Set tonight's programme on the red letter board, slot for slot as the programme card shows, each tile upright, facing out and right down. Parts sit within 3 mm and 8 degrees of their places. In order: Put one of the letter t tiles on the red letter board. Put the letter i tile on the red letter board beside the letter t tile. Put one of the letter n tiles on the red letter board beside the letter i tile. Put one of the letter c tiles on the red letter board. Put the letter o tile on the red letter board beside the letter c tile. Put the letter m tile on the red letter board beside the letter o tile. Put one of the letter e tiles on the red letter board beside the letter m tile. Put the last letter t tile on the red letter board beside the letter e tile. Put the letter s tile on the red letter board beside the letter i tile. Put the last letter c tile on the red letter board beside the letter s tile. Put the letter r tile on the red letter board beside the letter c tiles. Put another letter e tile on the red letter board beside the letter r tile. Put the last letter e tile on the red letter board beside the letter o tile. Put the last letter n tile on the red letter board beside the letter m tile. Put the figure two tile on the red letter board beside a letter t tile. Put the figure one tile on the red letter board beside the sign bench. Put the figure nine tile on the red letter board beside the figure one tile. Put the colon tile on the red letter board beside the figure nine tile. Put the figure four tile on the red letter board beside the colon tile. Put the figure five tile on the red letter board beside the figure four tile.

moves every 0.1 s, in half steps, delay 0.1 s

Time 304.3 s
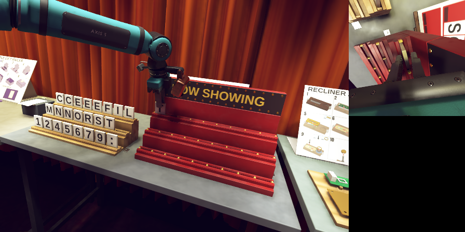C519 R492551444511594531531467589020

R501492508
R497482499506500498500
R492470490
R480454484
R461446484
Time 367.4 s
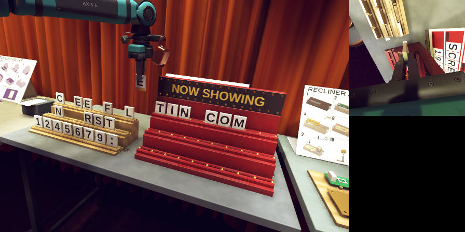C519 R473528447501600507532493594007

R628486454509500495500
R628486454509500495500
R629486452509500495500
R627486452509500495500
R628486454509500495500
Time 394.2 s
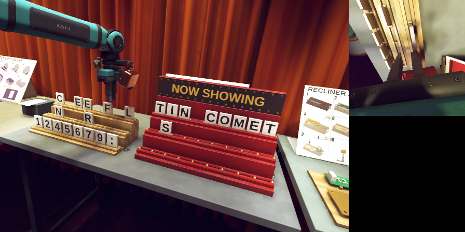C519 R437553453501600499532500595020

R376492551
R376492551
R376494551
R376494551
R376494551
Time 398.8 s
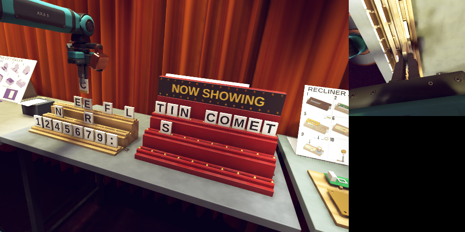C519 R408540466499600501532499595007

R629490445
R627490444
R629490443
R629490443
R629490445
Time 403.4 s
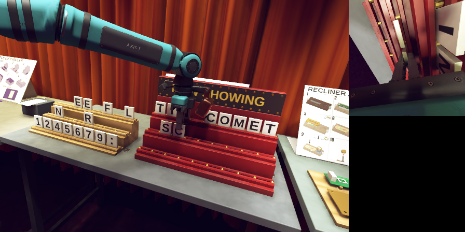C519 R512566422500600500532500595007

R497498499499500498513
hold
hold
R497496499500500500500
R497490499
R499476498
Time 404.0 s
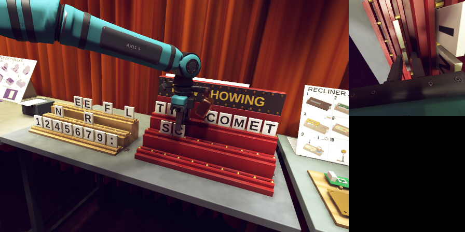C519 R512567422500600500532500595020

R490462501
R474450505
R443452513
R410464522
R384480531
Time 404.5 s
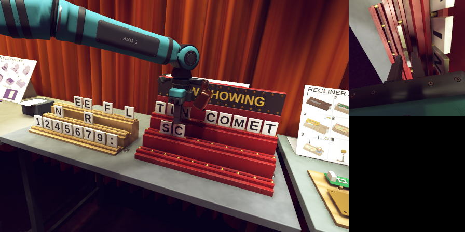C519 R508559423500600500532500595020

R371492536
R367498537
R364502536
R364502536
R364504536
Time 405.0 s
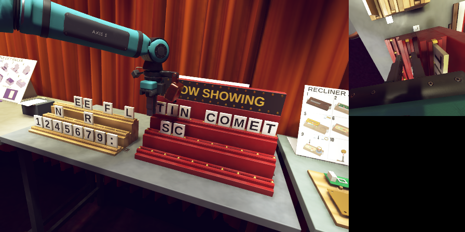C519 R481558431501600500532500595020

R367504537
R367504537
R365502538
R365504538
R365504538
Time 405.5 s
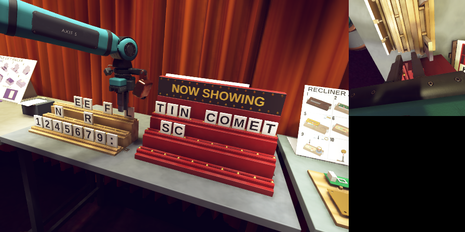C519 R452559439501600500532500595020

R367508537
R371514536
R378524533
R403538527
R436554516
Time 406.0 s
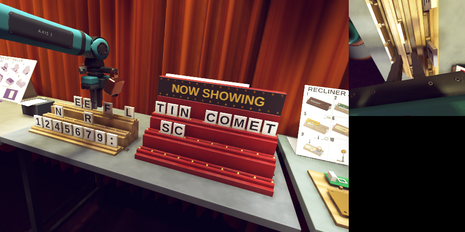C519 R424562448501600500532500595020

R468556507
R488546502
R497528499
R500514500
R499504498
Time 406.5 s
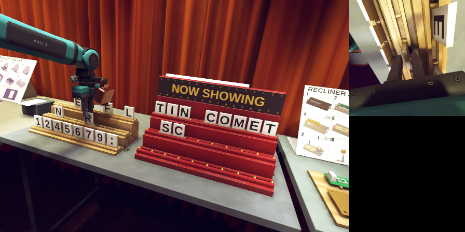C519 R416572450500600500532500595020

hold
hold
R499498498500500500480
hold
hold
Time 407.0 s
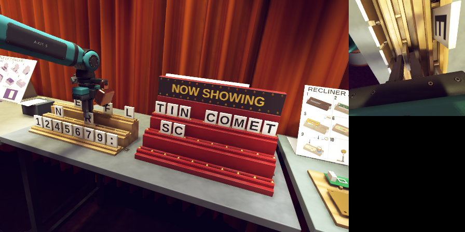C519 R416573450500600500532500595008

hold
R499496498
R499484498
R499468498
R508440497
R519418494
R547410484
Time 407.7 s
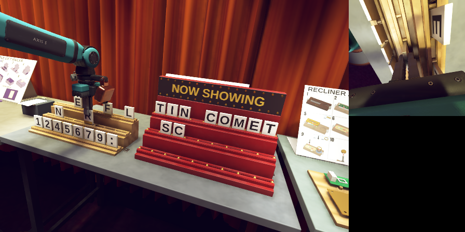C519 R416568450500600500532500595007

R576416476
R602432469
R615448465
R622460462
R626468461
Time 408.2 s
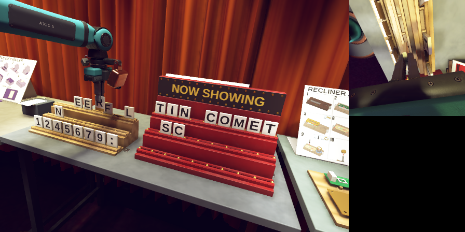C519 R432552445500600500532500595007

R626472459
R626474459
R626474461
R628474460
R628474460
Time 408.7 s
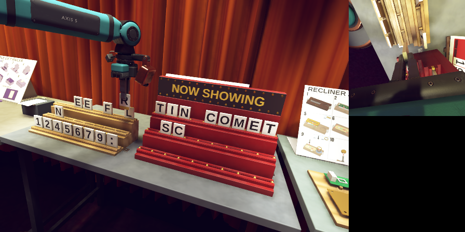C519 R460545437500600500532500595007

R626474461
R626474461
R626474461
R626474461
R626476461
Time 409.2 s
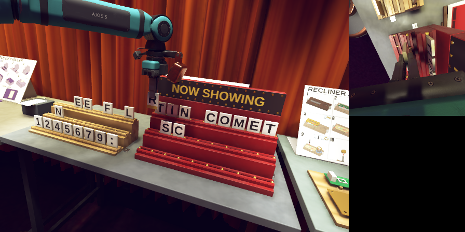C519 R488540429500600500532500595007

R626482461
R624492460
R612514464
R595538469
R563570480
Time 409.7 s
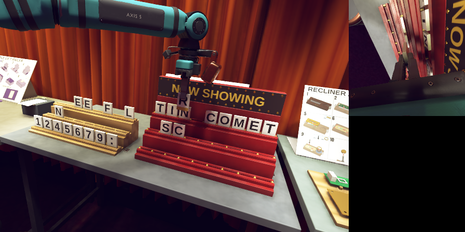C519 R515537421500600500532500595007

R532592489
R509596495
R501584497
R499562498
R497540499
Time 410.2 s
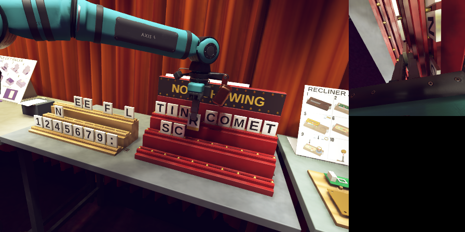C519 R524555418500600500532500595007

R497520499
hold
hold
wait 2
R497500497
R499504496
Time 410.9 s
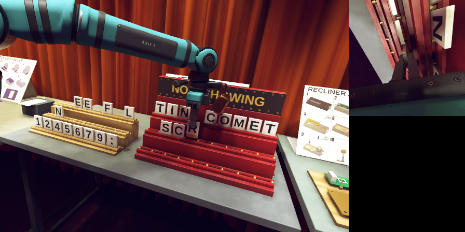C519 R524561418500600500532500595007

R499508496
R499510498
R497512499
R497512499
R497512499
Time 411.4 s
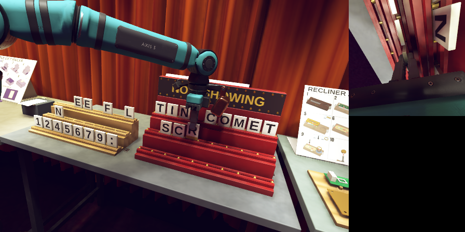C519 R524563418500600500532500595007

R497510499
R497508499
R497506499
hold
hold
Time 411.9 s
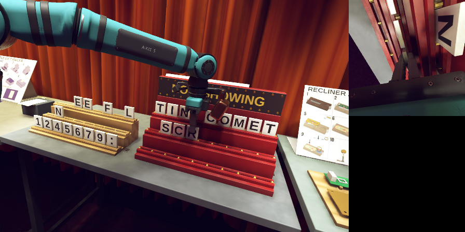C519 R524566418500600500532500595007

hold
R499498498500500500513
hold
hold
hold
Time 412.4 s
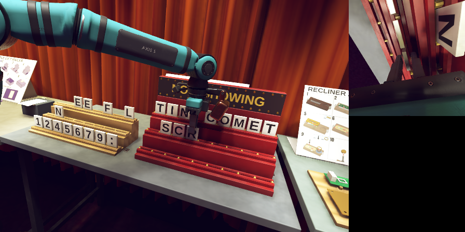C519 R524567418500600500532500595020

R497494499
R497484499
R497468499
R496440499
R488416502
R464408512
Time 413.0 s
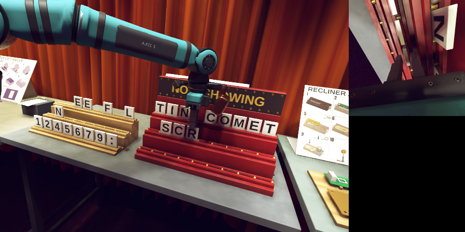C519 R524560418500600500532500595020

R434416525
R405438539
R387462547
R378484550
R374496552
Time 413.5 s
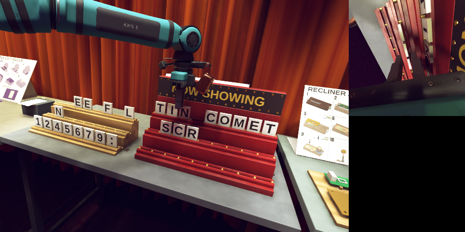C519 R507546426501600499532500595020

R374500552
R374502552
R374504552
R374504552
R374504552
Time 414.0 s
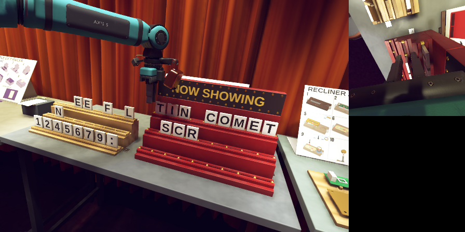C519 R480547437501600499532500595020

R373504554
R373504554
R373504554
R374504552
R374504552
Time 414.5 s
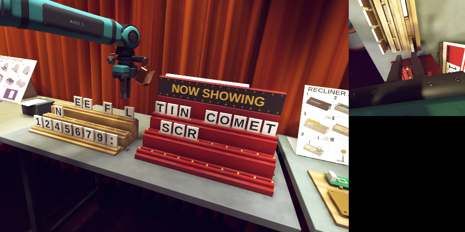C519 R453548449501600499532500595020

R374504552
R373506554
R373508554
R374512552
R383520548
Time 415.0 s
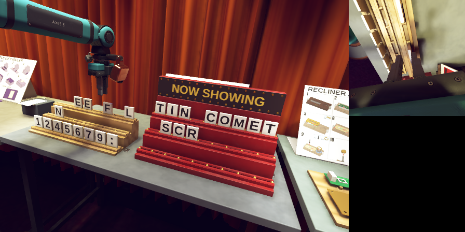C519 R428550460501600499532500595020

R396530542
R428544531
R457556517
R483552506
R494538502
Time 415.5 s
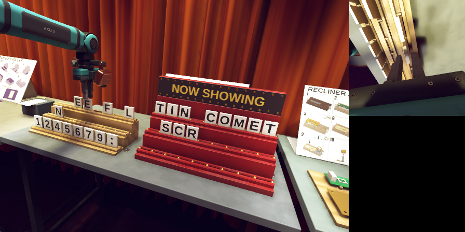C519 R408559468501600499532500595020

R497520499
hold
hold
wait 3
R501498497
hold
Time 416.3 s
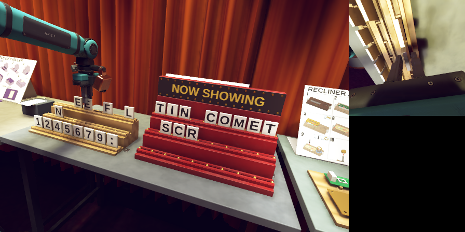C519 R408563469500600500532500595020

hold
hold
R500498500500500500480
hold
hold
hold
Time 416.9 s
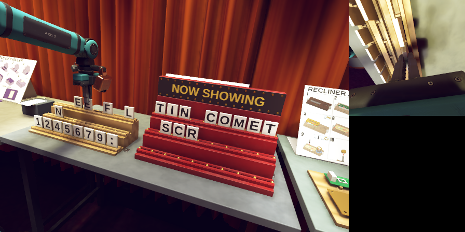C519 R408563469500600500532500595007

R499496498
R499486498
R499470498
R504440494
R514418491
R542410479
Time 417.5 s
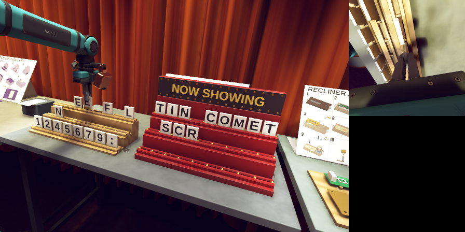C519 R408558469500600500532500595007

R571418467
R599438456
R614456450
R621474446
R625482445
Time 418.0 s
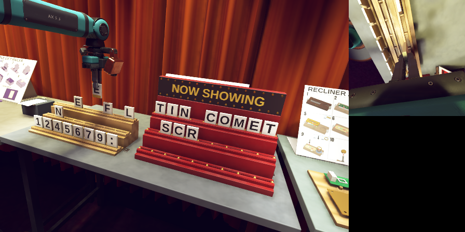C519 R424543462499600500532500595007

R625488445
R625488445
R625490445
R627490444
R627490444
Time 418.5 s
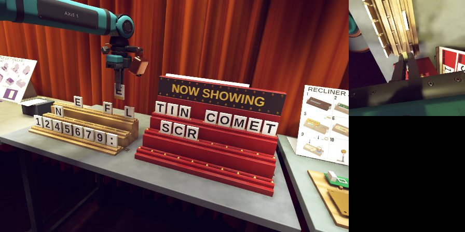C519 R451539450499600500532500595007

R627488444
R625488445
R625488445
R625490445
R625490445
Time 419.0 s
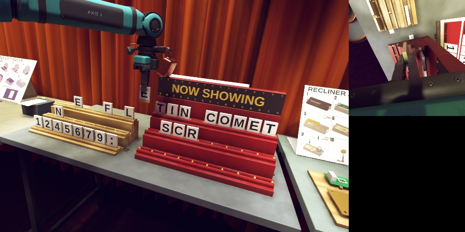C519 R479537439499600500532500595007

R625488445
R623488445
R623490445
R623492445
R625496445
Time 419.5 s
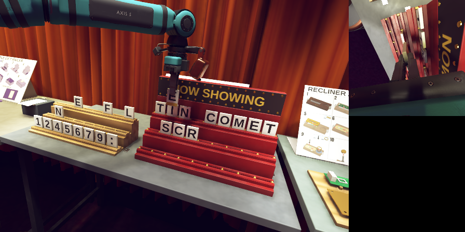C519 R506535427500600500532500595007

R623504445
R612526449
R597548456
R566578469
R535596484
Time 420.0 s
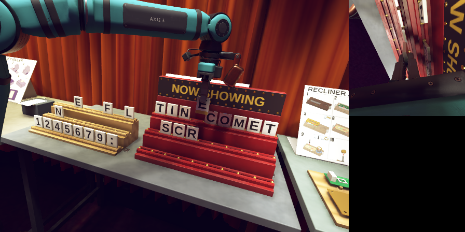C519 R532538416500600500532500595007

R510600492
R499588498
R499564498
R497540499
R497520499
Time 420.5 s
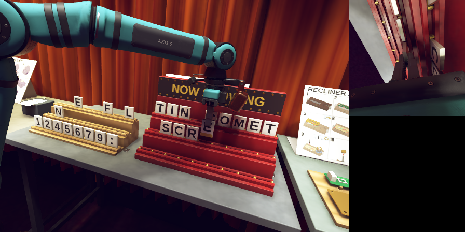C519 R537558414500600500532500595007

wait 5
R497496499
hold
hold
R497498499
R497502499
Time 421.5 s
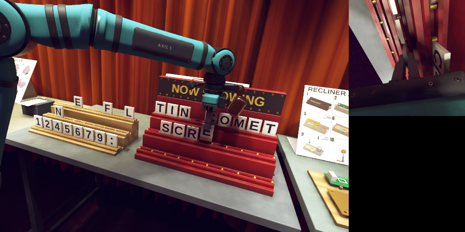C519 R537561414500600500532500595007

R497506499
R497510499
R497510497
R497510497
R499510498
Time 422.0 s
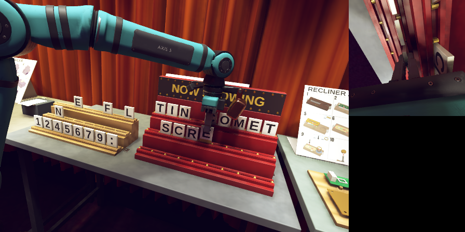C519 R536563414500600500532500595007

R499510498
R499510498
R497508499
R497506499
hold
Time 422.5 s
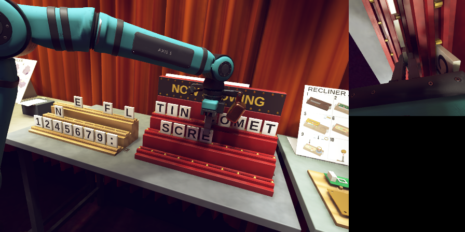C519 R537566414500600500532500595007

hold
hold
R499496498502500499513
hold
hold
R497498499
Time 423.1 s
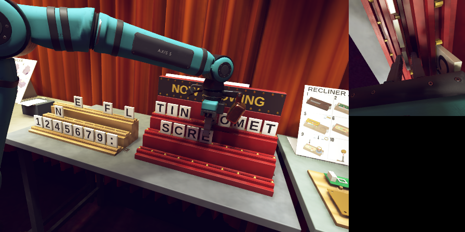C519 R537566414500600500532500595020

R497490499
R497478499
R496452499
R494424500
R477408506
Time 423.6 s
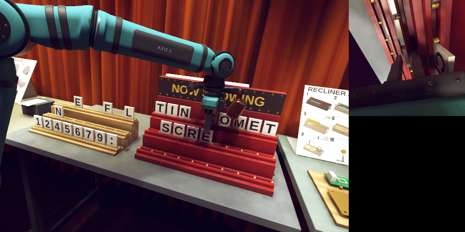C519 R537562414500600500532500595020

R447410518
R416428533
R392452543
R379474548
R373490550
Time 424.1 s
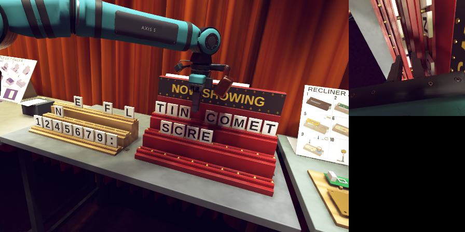C519 R522546420501600500532500595020

R371498550
R371502550
R371502550
R371502550
R370502553
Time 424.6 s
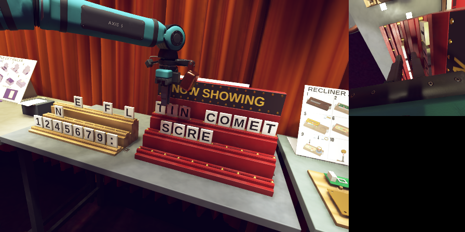C519 R494546431501600500532500595020

R370502553
R372502552
R371502550501500502500
R371502550
R370502551
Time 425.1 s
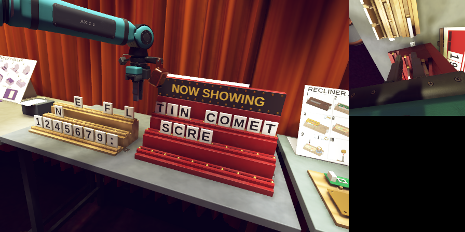C519 R466548443501600500532500595020

R370504551
R372504552
R372502552
R372502552
R370502553
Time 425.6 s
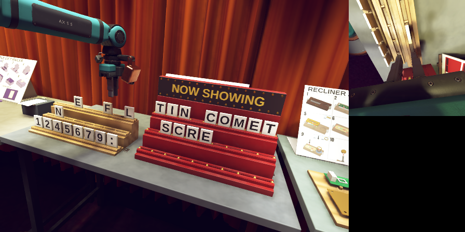C519 R438549455501600500532500595020

R370504553
R372504552
R372506552
R378512550
R385522548
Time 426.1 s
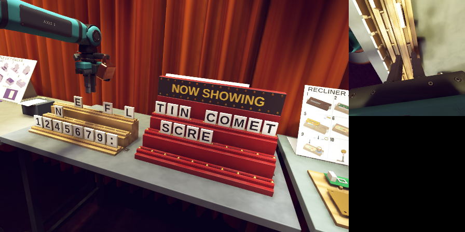C519 R411550466501600500532500595020

R407538538
R439552525
R470556510
R489546504
R497528499
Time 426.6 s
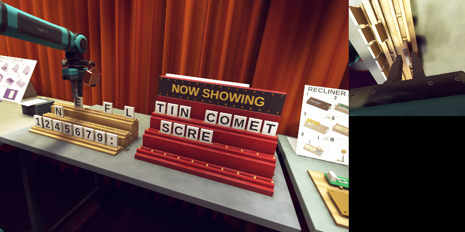C519 R395560473501600500532500595020

R500512500
hold
R499500498
hold
R499498498
hold
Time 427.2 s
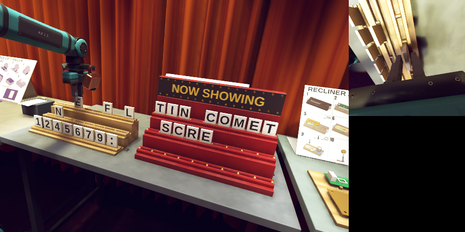C519 R395563473500600500532500595020

hold
R502498499
hold
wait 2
R499498498500500500480
hold
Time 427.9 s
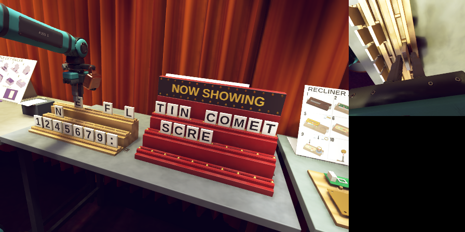C519 R395563473500600500532500595020

hold
hold
R499496498
R499484498
R501468497
R505440496
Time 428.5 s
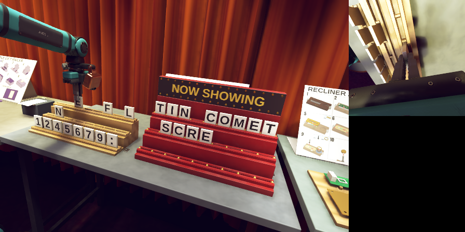C519 R395561473500600500532500595007

R516418492
R544410481
R575418466
R601440455
R616460450
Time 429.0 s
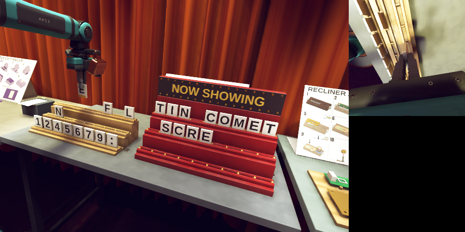C519 R404545470500600500532500595007

R624476447
R627484446
R627488446
R629490443
R627490444
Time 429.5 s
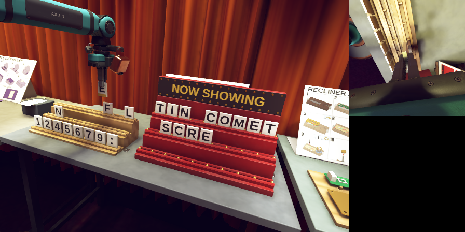C519 R431540459499600501532500595007

R627490444
R627490446
R629492445
R627492446
R627490444
